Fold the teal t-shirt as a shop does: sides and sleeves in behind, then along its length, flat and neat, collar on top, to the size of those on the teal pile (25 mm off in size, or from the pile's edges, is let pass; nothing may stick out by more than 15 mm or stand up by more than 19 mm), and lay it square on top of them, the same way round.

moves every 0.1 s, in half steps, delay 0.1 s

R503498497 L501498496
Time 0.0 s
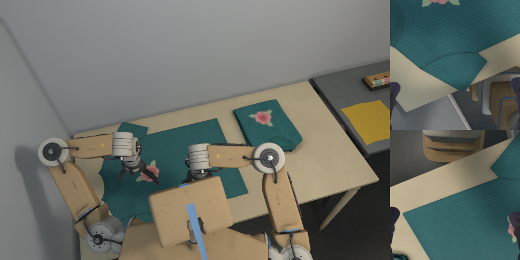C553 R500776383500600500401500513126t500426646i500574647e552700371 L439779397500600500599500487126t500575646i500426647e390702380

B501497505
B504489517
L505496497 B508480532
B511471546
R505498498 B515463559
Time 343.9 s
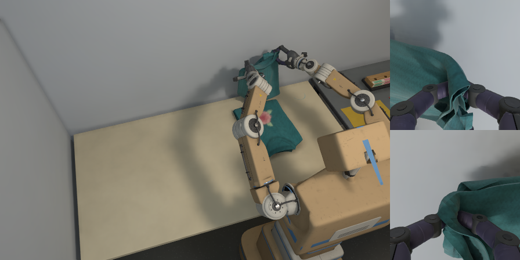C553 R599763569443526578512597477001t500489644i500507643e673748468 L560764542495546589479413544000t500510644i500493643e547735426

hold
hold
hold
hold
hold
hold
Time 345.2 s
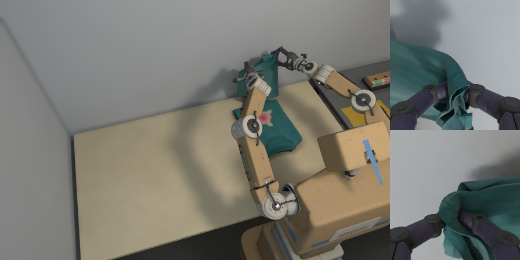C553 R598766568443525578512597477001t500489644i500507643e675748469 L559767541495546589479413544000t500510644i500493643e544736425

R503522482 L497520489
R504524480498502499500 L497524489500502500500
R506526479496502499500 L499526489500504500500
R510522474496504499500 L501524484500504500500
R513516468494504498500 L504520478500504500500
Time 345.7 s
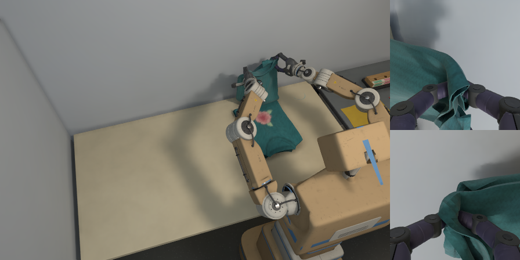C553 R599773565445527579511596475001t500489644i500507643e680747470 L559774539497546589480413544000t500510644i500493643e539739424

R518510461494502498500 L509518469500504500500
R519508456494502498500 L513518464499504502500
R519512456492502498500 L513518462498502501500e488496492
R519514456491502495500 L513518462496502501500
R519516456491504495500 L515520463
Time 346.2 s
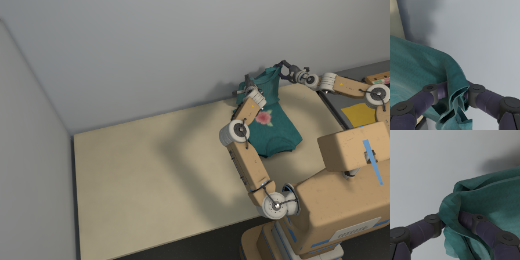C553 R603778554448533579512594469001t500489644i500507643e689741470 L561780531499546589482413545000t500510644i500493643e533737421

R518516453492504498500 L513522462497500503500
R518518453492504498500 L513526462497500503500
R518520451490504497500 L515528463496500501500
R516524453490502497500 L513530464496498501500
R516530453493504496500 L513534464495498503500
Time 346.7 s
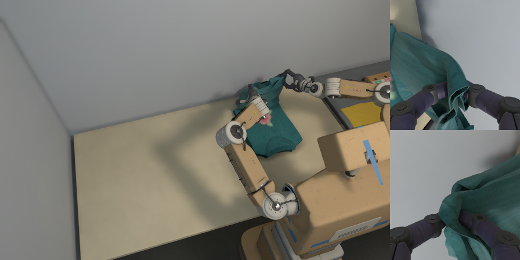C553 R608783542451540578513591462001t500489644i500507643e694738470 L565787521498549587483414548000t500510644i500493643e530738419

R515534454493504496500 L515536463495498503500
R515534456491504495500 L513536464496498501500
R515536456491504495500 L513536464496498501500
R515538456493504496500 L513534462496498501500e508504507
R515538454492504498500 L513534462496498501500
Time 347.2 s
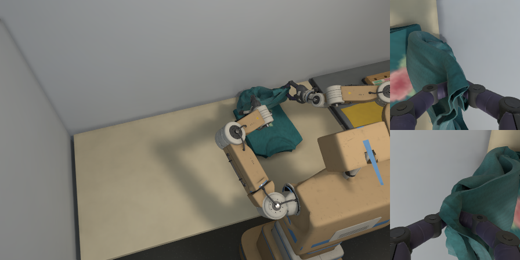C553 R612794530455547576515588455001t500489644i500507643e695739470 L568798511496552585484415551000t500510644i500493643e531739420

R515538454490504497500e491504502 L513534462495496503500
R513538456491502495500e487502500 L513536462495496503500
R512538458493502496500 L513536462496498501500
R514538458493504496500 L513536464496498501500
R514538460493504496500 L512536466493498502500
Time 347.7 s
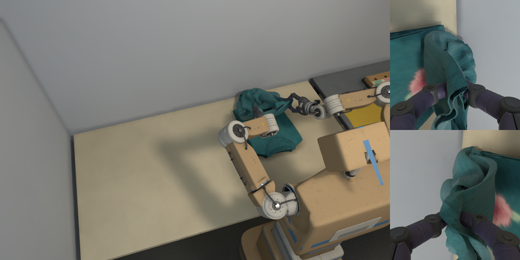C553 R616805519459553574516584448001t500489644i500507643e693740470 L572808502494555583483417554000t500510644i500493643e534741423

R513538462493504496500 L511534468494498500500
R511538462493504496500 L512536466492498500500
R511536462493504496500 L511534468492496500500
R513536464493502496500 L511532470494496500500
R512536466495502494500 L510532472494498500500
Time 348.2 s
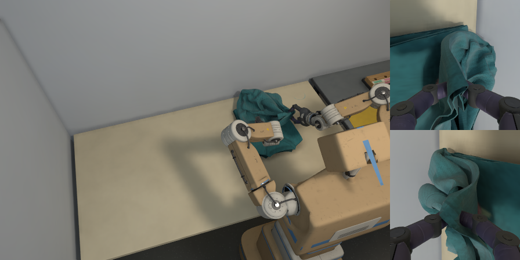C553 R620816509463559572517580443001t500489644i500507644e688743471 L574818494492560579482421558001t500510644i500493643e538745426

R510536467493504494500 L510532472491498502500
R507534469493504496500 L508530471491498502500
R508532471493504496500e475512499 L508528473494498500500
R508528473495504494500e476508497 L509526476494498500500
R508528473495504494500e478510498 L509524478494498500500i500532479
